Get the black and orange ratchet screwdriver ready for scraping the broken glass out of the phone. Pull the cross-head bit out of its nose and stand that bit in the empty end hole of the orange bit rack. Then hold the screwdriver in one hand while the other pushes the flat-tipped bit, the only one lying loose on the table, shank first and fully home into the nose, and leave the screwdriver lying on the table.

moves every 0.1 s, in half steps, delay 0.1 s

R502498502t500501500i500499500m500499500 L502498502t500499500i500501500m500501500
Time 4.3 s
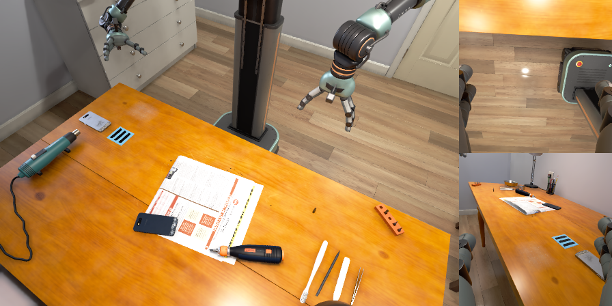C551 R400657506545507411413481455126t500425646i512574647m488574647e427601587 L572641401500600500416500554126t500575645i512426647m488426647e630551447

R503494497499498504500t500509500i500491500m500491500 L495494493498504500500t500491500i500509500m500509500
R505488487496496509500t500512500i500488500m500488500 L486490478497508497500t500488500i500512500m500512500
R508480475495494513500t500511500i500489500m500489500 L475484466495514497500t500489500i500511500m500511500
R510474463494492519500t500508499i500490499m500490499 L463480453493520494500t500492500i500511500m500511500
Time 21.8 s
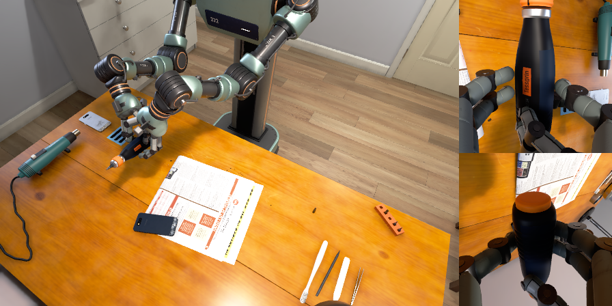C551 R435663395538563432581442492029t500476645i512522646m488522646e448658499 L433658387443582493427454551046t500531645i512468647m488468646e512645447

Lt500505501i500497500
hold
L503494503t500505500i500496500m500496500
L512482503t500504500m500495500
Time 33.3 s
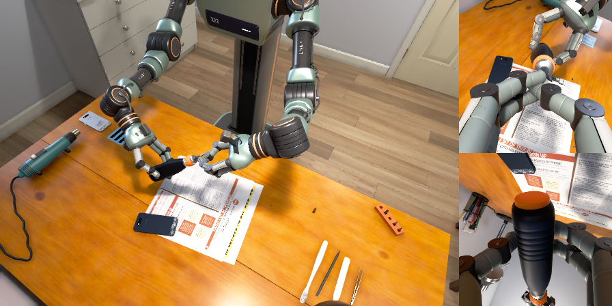C551 R453664369555553436550540577029t500476645i512522646m488522646e445634483 L485642360419556514509489599000t500501642i512502642m488498644e558641421

hold
Lt500492495i500502499m500506497
Lt500505500i500491502m500495500
Lt500514503i500484504m500488502
Lt500515503i500483504m500488502
hold
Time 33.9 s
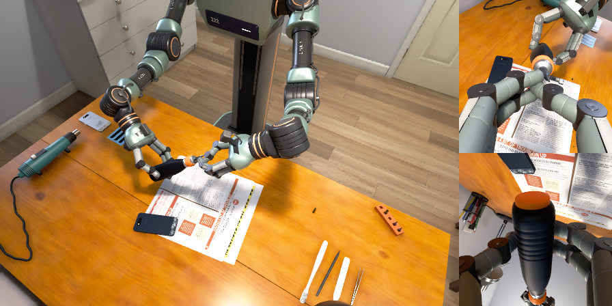C551 R453664369555553436550540577029t500476645i512522646m488522646e445634483 L485643360419556514509489599000t500508643i512494644m488491645e558641421

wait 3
Lt500499500i500501500
Lt500499500i500501500
hold
hold
L497498503
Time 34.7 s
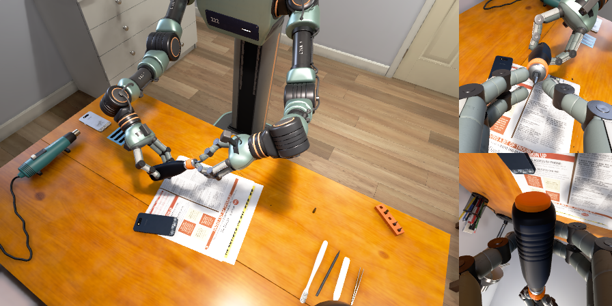C551 R453664369555554436550540577029t500476645i512522646m488522646e446634483 L485643360419556514509489599014t500516645i512485646m488485646e558641421

L495498505t500496500i500504500m500503500
L495498505t500495500i500505500m500504500
Lt500495500i500505500m500504500
Lt500495500i500505500m500504500
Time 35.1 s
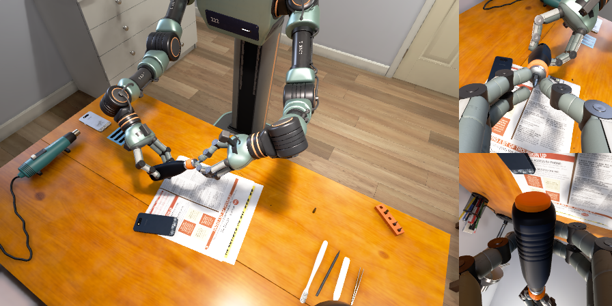C551 R453664369555554436550540577029t500476645i512522646m488522646e446634483 L484643360419556514509489599006t500511645i512489647m488488646e557641421

Lt500495500i500505500m500504500
Lt500495500i500505500m500504500
Lt500501500i500500499m500504500
Li500500499m500505500
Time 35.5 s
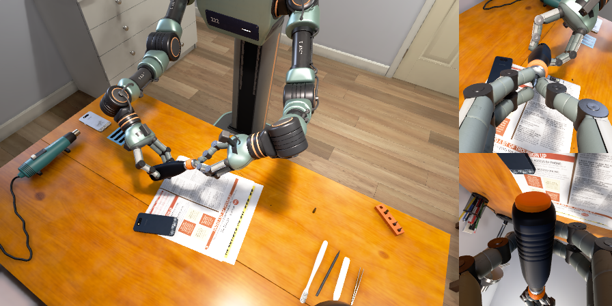C551 R453664369555554436550540577029t500476645i512522646m488522646e446634483 L484643360419556514509489599000t500509646i512491647m488492646e557641421

Lt500493497i500506498m500503499
Lt500487495i500510497m500505497
Lt500483492i500513495m500508495
Lt500486493i500514494
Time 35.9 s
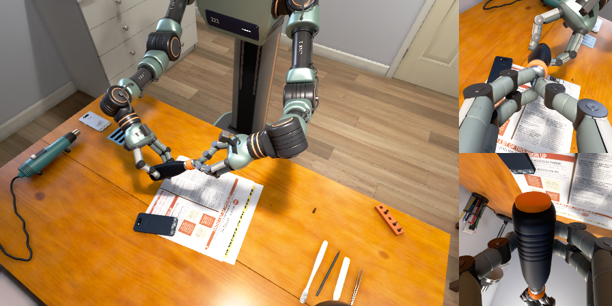C551 R453664369555554436550540577029t500476645i512522646m488522646e446634483 L484643360419556514509489599000t500505645i512491647m488497645e557641421

Li500515493
Lt500488494
hold
hold
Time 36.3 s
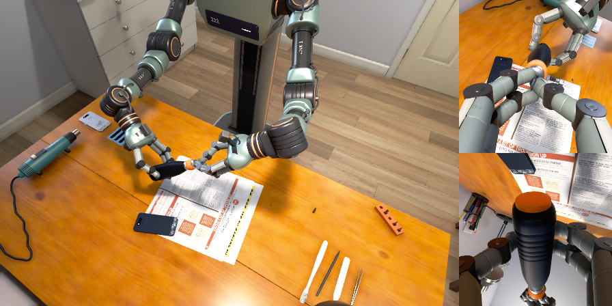C551 R453664369555554436550540577029t500476645i512522646m488522646e446634483 L484643360419556514509489599000t500505645i512491647m488497644e557641421

L502496502
hold
L503494503
L505494503
L505492503
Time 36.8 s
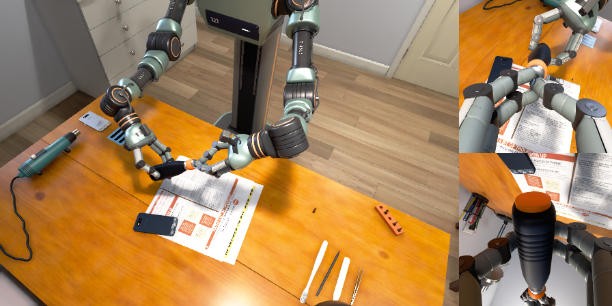C551 R453664369555554436550540577029t500476645i512522646m488522646e446634483 L485642360419556514509489599000t500505645i512491647m488497644e558641421

L506492501
L506492501
L506492501
L508490500
